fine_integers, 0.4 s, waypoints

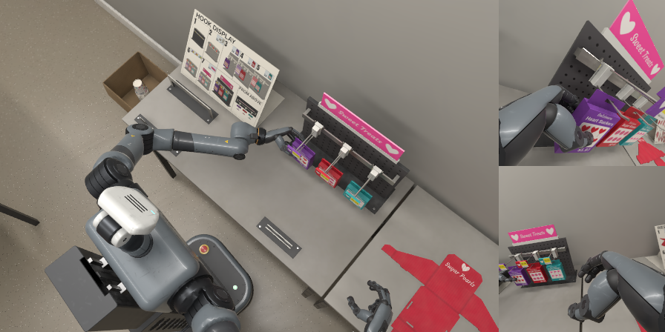R 420 -452 301, 17 72 -67, 98 -16 7, 53, tips 16 12 124, 27 82 125, 6 82 125, -13 40 66. L 638 29 139, 12 -95 -30, -99 -12 -2, 26, tips 17 -23 124, 25 -66 125, 6 -65 125, -13 -40 67. Base. Camera 176 -340 1584, 19 29 -94, 76 -65 -5
42012,-45225,30072,-18866,-16542,-9017,5330,1639,1195,12373,2673,8166,12450,560,8182,12467,-1308,3996,6649,63830,2874,13863,15199,-13767,11426,2642,1675,-2251,12388,2526,-6628,12484,560,-6459,12544,-1312,-4037,6669,0,0,0

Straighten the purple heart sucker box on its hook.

42015,-45244,30063,-18867,-16542,-9017,5353,1646,1174,12373,2637,8185,12450,560,8193,12469,-1323,3994,6659,64254,2821,13743,15297,-13646,11406,719,1889,-4942,11595,2420,-5354,12071,560,-5632,12041,-1315,-4042,6244,5,4,-1
